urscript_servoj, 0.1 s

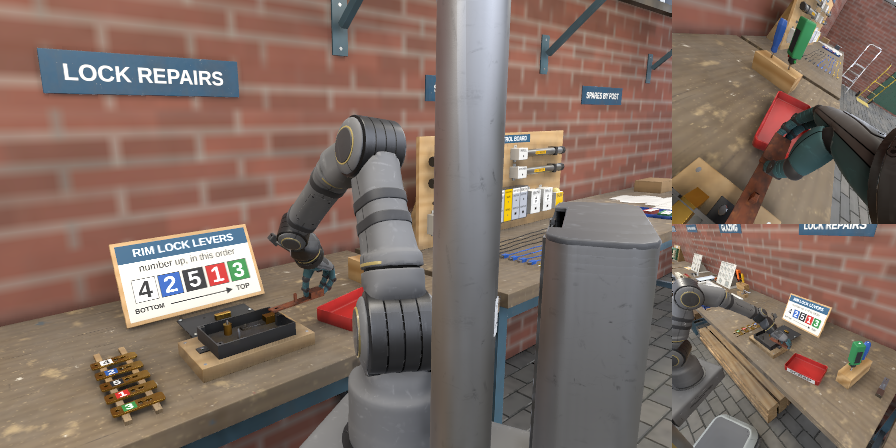R joints 58 22 23 109 -68 42 130, 401 -356 982, 32 -11 -94, -35 -94 -1, 35, tips 12 15 104, 20 62 105, 5 62 105. Torso joints 574. Base. Camera -140 523 1352, 47 -86 -20, -88 -47 -3
servoj([1.0039, 0.3896, 0.4099, 1.9017, -1.1839, 0.7272, 2.2682])
rq_move(145)
set_thumb([0.012, 0.015, 0.104])
set_index([0.020, 0.062, 0.105])
set_middle([0.005, 0.062, 0.105])
set_torso([0.574])
set_base([0.000, 0.000, 0.0000])

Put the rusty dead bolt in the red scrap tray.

servoj([1.1568, 0.4764, 0.4024, 1.7905, -1.1952, 0.6063, 2.0768])
rq_move(192)
set_thumb([0.015, 0.035, 0.099])
set_index([0.019, 0.053, 0.103])
set_middle([0.005, 0.052, 0.103])
set_base([0.000, 0.000, 0.0003])
